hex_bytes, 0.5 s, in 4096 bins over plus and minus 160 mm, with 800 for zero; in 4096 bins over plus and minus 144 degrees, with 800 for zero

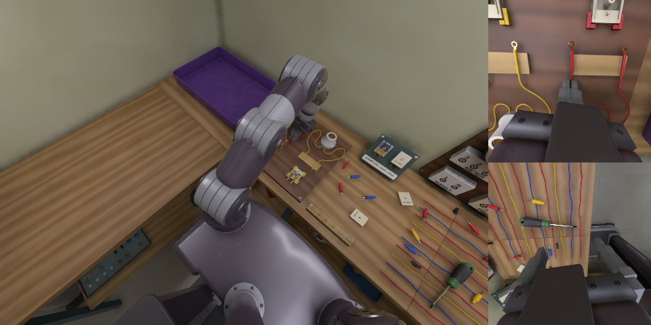R 588 564 -87, 1 100 1, -62 1 -79, 94. L 218 719 521, -15 98 -11, -58 0 81, 3. Base. Camera 736, 0 88 48, 100 0 0

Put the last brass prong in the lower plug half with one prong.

800800800800800800000865804710800800800FFF800800800
